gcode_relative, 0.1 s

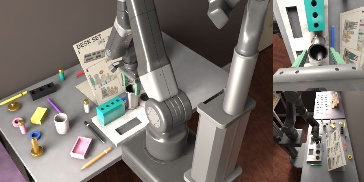R 391 -99 925, 0 0 -100, 100 0 0, 69. Base. Camera -517 577 1926, 59 -45 -67, -62 -78 -2

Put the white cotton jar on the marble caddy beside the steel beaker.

G91 G1 X2.8 Y13.4 Z5.4
